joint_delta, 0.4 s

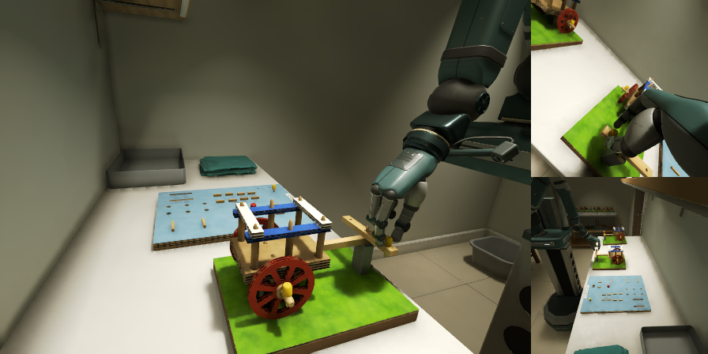R joints -98 29 140 -27 1, -14 409 120, -1 1 -100, -12 99 1, 9, tips 15 30 124, 16 64 126, 7 44 66. Torso joints 708. Base. Camera -305 714 326, 90 -30 -30, -30 -95 5

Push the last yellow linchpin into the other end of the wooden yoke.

R502483504512498499t500500500i500500500m499500505 B500500500
